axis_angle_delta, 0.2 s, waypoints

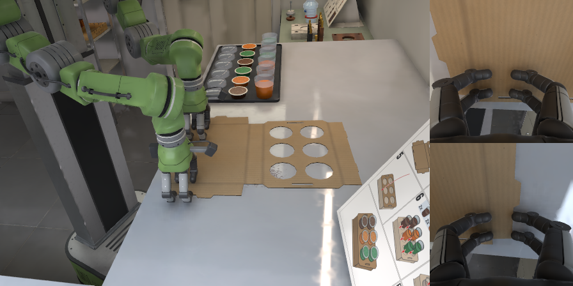R 534 -184 -1, -3 7 -100, 42 -90 -8, 30, tips 18 -22 131, 18 24 131, -18 24 131, -18 -22 130. L 436 26 -2, 1 0 -100, 42 -91 0, 28, tips 18 21 130, 18 -22 129, -18 -22 129, -18 21 129. Base. Camera 964 -643 545, -48 67 -56, 85 53 -9

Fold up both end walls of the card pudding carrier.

right position: -0.2 0.2 -0.2; rotation: 0.18 0.98 0.00 0.6; gripper: 2.8; thumb: 0.0 0.0 0.0; index: 0.0 -0.2 0.0; middle: 0.0 -0.2 0.1; ring: 0.0 0.1 0.0
left position: -0.1 0.2 -0.9; rotation: 0.29 0.96 0.06 0.2; gripper: 2.9; thumb: 0.0 0.1 0.1; index: 0.0 0.0 0.1; middle: 0.0 -0.1 0.2; ring: 0.0 0.2 0.2
base: 0.0 0.0 0.0
